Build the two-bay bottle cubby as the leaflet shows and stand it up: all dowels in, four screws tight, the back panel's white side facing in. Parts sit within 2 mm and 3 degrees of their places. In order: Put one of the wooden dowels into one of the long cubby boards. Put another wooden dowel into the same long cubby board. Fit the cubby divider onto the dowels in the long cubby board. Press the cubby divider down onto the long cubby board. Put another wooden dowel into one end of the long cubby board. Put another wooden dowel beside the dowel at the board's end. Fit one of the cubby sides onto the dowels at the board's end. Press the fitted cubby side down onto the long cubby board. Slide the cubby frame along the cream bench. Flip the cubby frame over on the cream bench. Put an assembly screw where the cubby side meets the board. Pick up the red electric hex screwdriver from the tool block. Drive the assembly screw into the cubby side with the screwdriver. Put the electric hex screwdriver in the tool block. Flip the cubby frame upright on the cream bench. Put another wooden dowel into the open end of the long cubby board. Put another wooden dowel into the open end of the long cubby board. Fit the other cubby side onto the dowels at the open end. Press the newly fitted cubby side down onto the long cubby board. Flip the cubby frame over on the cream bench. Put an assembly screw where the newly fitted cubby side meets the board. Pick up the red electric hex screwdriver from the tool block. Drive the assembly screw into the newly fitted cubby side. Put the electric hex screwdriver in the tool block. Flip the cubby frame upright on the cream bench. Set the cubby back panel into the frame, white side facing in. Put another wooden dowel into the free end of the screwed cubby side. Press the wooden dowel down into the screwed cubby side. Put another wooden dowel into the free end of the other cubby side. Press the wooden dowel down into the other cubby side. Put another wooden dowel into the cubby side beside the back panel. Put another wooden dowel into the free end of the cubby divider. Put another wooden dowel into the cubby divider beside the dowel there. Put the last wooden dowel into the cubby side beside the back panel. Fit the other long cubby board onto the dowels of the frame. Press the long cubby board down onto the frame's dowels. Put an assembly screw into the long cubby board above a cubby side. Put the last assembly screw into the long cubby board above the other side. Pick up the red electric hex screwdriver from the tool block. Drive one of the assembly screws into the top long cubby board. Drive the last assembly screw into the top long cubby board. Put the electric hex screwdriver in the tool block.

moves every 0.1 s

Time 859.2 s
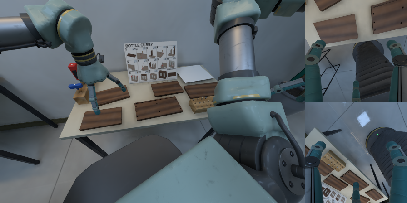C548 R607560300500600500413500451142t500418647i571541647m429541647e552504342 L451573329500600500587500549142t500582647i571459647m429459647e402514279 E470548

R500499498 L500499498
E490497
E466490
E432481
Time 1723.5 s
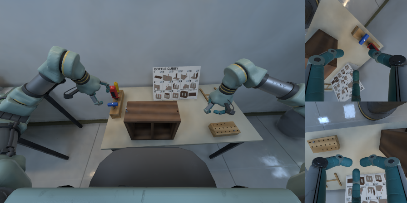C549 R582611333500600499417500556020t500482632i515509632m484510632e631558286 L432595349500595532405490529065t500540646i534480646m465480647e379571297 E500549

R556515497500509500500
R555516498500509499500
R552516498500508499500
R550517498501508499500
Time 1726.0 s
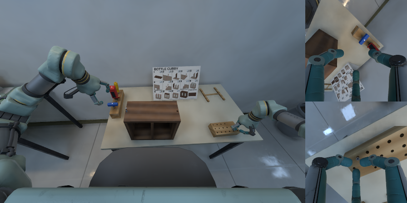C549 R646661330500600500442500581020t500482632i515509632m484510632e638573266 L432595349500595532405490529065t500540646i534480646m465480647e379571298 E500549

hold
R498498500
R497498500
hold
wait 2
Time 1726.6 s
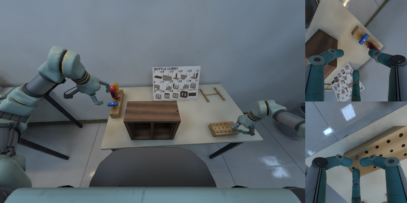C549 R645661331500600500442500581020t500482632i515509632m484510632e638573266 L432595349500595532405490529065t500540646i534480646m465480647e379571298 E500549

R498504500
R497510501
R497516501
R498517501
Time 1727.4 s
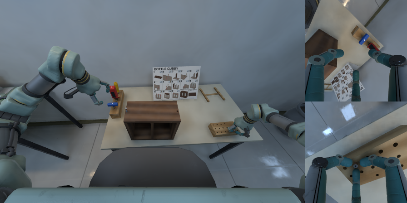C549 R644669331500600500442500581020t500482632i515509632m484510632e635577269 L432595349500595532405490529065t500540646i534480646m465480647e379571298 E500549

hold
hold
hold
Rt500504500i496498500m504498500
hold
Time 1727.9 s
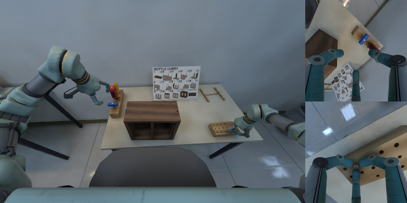C549 R645669331500600500442500581017t500484632i514508632m485509632e635578269 L432595349500595532405490529065t500540646i534480646m465480647e379571298 E500549

Rt500504500i496498500m504498500
Rt500504500i496498500m504497500
Rt500504500i496498500m504497500
Rt500504500i496498500
Rt500499500i499500500m500499500
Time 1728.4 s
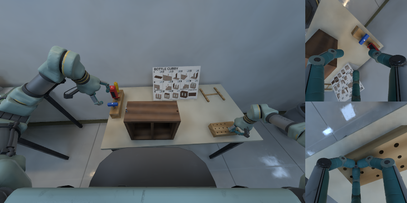C549 R645669331500600500442500581007t500489633i510506633m490506633e635578269 L432595349500595532405490529065t500540646i534480646m465480647e379571298 E500549

R499499499t500508494i489494491m511493491
Rt500516487i479488479m521488479
Rt500521481i474485470m526485470
R499493499t500519484i477486475m524487474
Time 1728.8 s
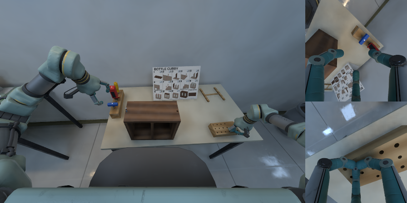C549 R644670331500600500442500581002t500491631i507504630m492505630e635578269 L432595349500595532405490529065t500540646i534480646m465480647e379571298 E500549

R499484499
R499474499
R499468499i477486474m524486473
R499463499t500518483
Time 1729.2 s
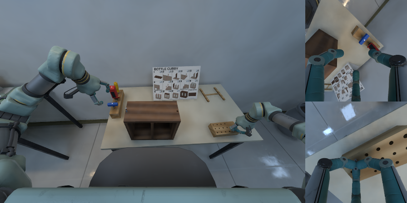C549 R644664331500600500442500581002t500491631i507504631m492505631e637575267 L432595349500595532405490529065t500540646i534480646m465480647e379571298 E500549

R497459499500499500500
R494456500500497500500
R489457500500494500500
R482460500500492500500
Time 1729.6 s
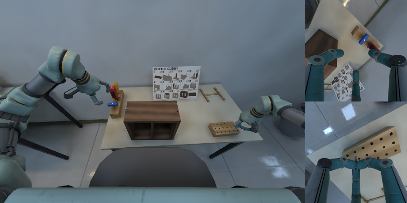C549 R643651331500600500440500580002t500491631i507504631m492505631e639568265 L432595349500595532405490529065t500540646i534480646m465480647e379571298 E500549

R477463500500491500500
R471466500500490500500
R467468500500490500500
R464469500500490500500
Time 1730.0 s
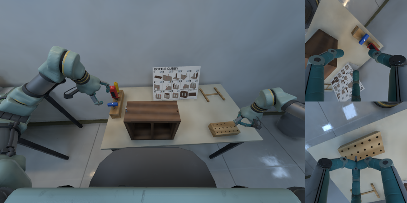C549 R635641332500600500432500573002t500491631i507504631m492505631e641564263 L432595349500595532405490529065t500540646i534480646m465480647e379571298 E500549

R461470501500490500500
R459471501500490500500
R457473501500490500500e497493512
R457475500499490501500
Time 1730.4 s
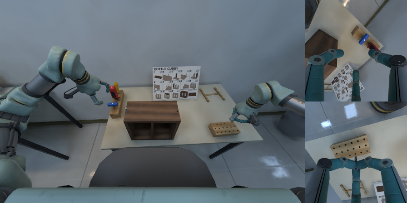C549 R623632333501600500424500565002t500491631i507504631m492505631e641562265 L432595349500595532405490529065t500540646i534480646m465480647e379571298 E500549

R458477501499490501500
R458478501500490501500
R457479501500491500500
R455478500500491500500
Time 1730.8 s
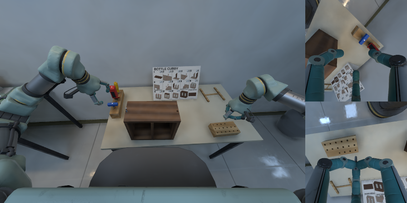C549 R610625333500600500418500557002t500491631i507504631m492505631e639561269 L432595349500595532405490529065t500540646i534480646m465480647e379571298 E500549

R453478501500490500500
R452478501500490500500
R452480501500490500500
R454481501500490500500
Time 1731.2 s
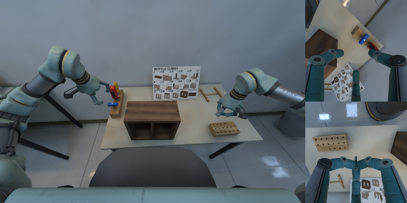C549 R595619334500600500412500548002t500491631i507504631m492505631e636560276 L432595349500595532405490529065t500540646i534480646m465480647e379571298 E500549

R455482501500490500500
R455483500500490500500
R454483501500490500500
R453484501500490500500
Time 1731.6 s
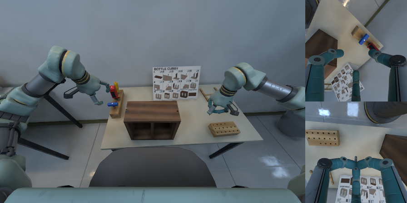C549 R581614335501600500408500538002t500491631i507504631m492505631e631560285 L432595349500595532405490529065t500540646i534480646m465480647e379571298 E500549

R451483501500490501500
R451484501500490501500
R453485500500490501500
R455486500500490500500
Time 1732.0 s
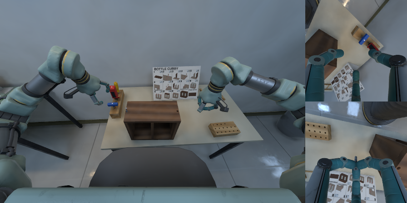C549 R566609335500600500404500528002t500491631i507504631m492505631e624559296 L432595349500595532405490529065t500540646i534480646m465480647e379571297 E500549

R456487500500490500500
R456488501500489500500
R457489501500489500500
R457490501500489500500
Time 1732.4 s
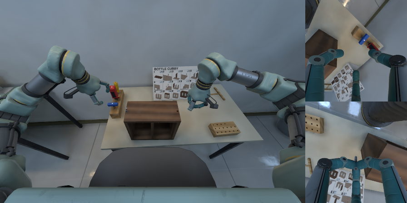C549 R553606336500600500401500517002t500491631i507504631m492505631e615557305 L432595349500595532405490529065t500540646i534480646m465480647e379571297 E500549

R457491500500488500500
R460494500500487500500i478485475
R464497500500486501500
R473500500500488501500
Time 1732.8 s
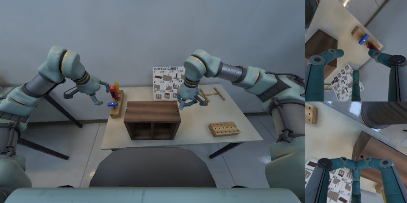C549 R540604337500600500400500503002t500491631i507504631m492505631e605556313 L432595349500595532405490529065t500540646i534480646m465480647e380571297 E500549

hold
R493500499500496500500
hold
hold
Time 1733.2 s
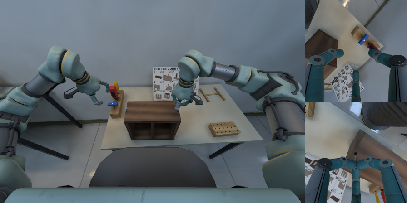C549 R536604337500600500400500496002t500491631i507504631m492505631e602556315 L432595349500595532405490529065t500540646i534480646m465480647e380571297 E500549

hold
hold
hold
R502499498
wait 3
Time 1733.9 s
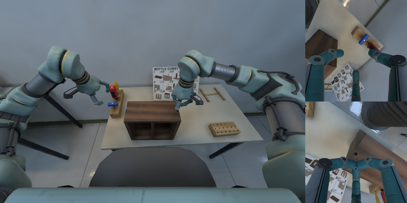C549 R536604337500600500400500496002t500491631i507504631m492505631e602556315 L432595349500595532405490529065t500540646i534480646m465480647e380571297 E500549

R501499499
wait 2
R502504497
R503508496
R503512496
R502512497
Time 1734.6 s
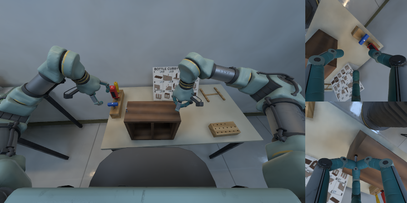C549 R536606336500600500400500496002t500491631i507504631m492505631e602557315 L432595349500595532405490529065t500540646i534480646m465480647e380571297 E500549

R501513498
R501513499
R501510499
hold
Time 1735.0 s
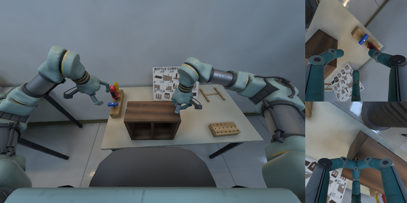C549 R537611336500600500400500496002t500491631i507504631m492505631e603560314 L432595349500595532405490529065t500540646i534480646m465480647e380571297 E500549

R501501499
hold
hold
Rt500510492i487491489m514492488
Rt500501500i499500500m501500500
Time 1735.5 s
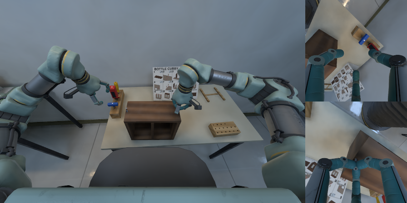C549 R537611336500600500400500496002t500491631i507504631m492505631e603560314 L432595349500595532405490529065t500540646i534480646m465480647e380571297 E500549

Rt500498500i501501500m499501500
Rt500497500i502501500m498501500
Rt500496499i503502499m497502499
Rt500493500i507504500m493504500
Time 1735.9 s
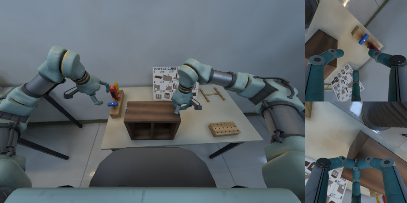C549 R537611336500600500400500496007t500488631i509506631m490506631e603560314 L432595349500595532405490529065t500540646i534480646m465480647e380571297 E500549

Rt500493501i507504501m493503501
Ri506503502m495502502
hold
hold
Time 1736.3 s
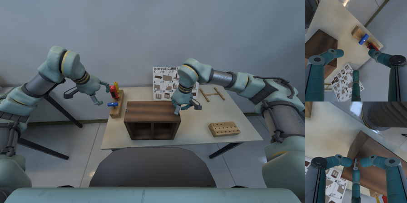C549 R537611336500600500400500496022t500481632i516509632m484509633e603560314 L432595349500595532405490529065t500540646i534480646m465480647e380571297 E500549

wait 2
R500492499
R500479499
R501466501501500501500
R504460504503500502500
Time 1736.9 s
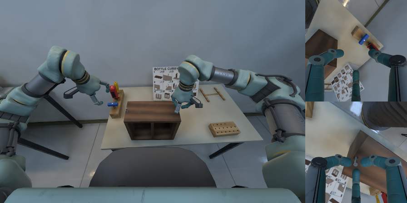C549 R537607336500600500400500496022t500481632i516509632m484509633e603557314 L432595349500595532405490529065t500540646i534480646m465480647e380571297 E500549

R510464507506500504500
R520473511508500505500
R529482513510500506500
R535488513510500506500
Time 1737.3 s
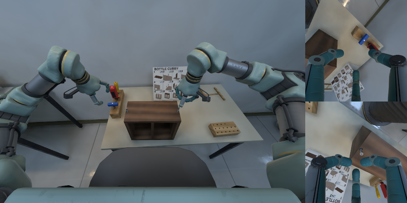C549 R541597340495600507400496496022t500481632i516509632m484509633e608553311 L432595349500595532405490529065t500540646i534480646m465480647e380571297 E500549

R539491512509500506500
R540493512509500506500
R541494512509500505500
R541495511509500505500
